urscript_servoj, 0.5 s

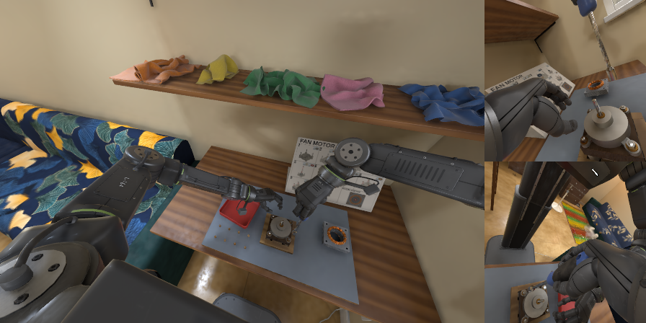R joints 95 37 -105 103 128 -70 -83, 401 -73 314, 1 -1 -100, -74 67 -2, 22, tips 12 21 104, 20 55 106, 5 56 105, -8 36 47, -18 35 43. L joints 70 37 -115 91 43 11 42, 478 9 151, -1 -51 -86, -53 73 -43, 26, tips 12 -20 104, 20 -59 106, 5 -58 105, -8 -34 55, -18 -33 50. Torso joints 837. Base. Camera 131 27 749, 66 23 -71, 33 -94 0
servoj([1.6658, 0.6471, -1.8287, 1.8019, 2.2388, -1.2247, -1.4491]) # right
rq_move(185) # right
set_thumb([0.012, 0.021, 0.104]) # right
set_index([0.020, 0.055, 0.106]) # right
set_middle([0.005, 0.056, 0.105]) # right
set_ring([-0.008, 0.036, 0.047]) # right
set_little([-0.018, 0.035, 0.043]) # right
servoj([1.2174, 0.6450, -2.0030, 1.5877, 0.7434, 0.1973, 0.7292]) # left
rq_move(173) # left
set_thumb([0.012, -0.020, 0.104]) # left
set_index([0.020, -0.059, 0.106]) # left
set_middle([0.005, -0.058, 0.105]) # left
set_ring([-0.008, -0.034, 0.055]) # left
set_little([-0.018, -0.033, 0.050]) # left
set_torso([0.837])
set_base([0.000, 0.000, 0.0000])

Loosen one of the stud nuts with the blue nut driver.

servoj([1.5621, 0.6113, -1.8543, 1.7493, 2.1676, -1.1707, -1.4972]) # right
rq_move(232) # right
set_thumb([0.013, 0.033, 0.102]) # right
set_index([0.019, 0.048, 0.104]) # right
set_middle([0.006, 0.051, 0.104]) # right
set_ring([-0.009, 0.035, 0.047]) # right
servoj([1.2113, 0.6544, -1.9965, 1.5906, 0.7445, 0.1948, 0.7254]) # left
set_index([0.020, -0.059, 0.105]) # left
set_middle([0.005, -0.059, 0.105]) # left
set_ring([-0.008, -0.034, 0.056]) # left
set_little([-0.018, -0.033, 0.049]) # left
set_base([0.000, 0.000, 0.0003])
